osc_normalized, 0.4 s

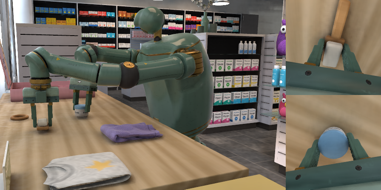R 554 93 37, 13 9 -99, 55 -83 0, 55. L 717 236 25, 0 0 -100, -100 9 0, 37. Base. Camera 796 1230 267, -41 -90 -15, -91 41 1

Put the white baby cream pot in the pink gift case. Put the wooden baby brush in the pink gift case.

[0.050, -0.161, 0.247, 0.000, 0.001, 0.015, 0.27, -0.128, -0.106, 0.293, -0.001, 0.001, 0.309, 0.64, 0.000, 0.000, 0.000]
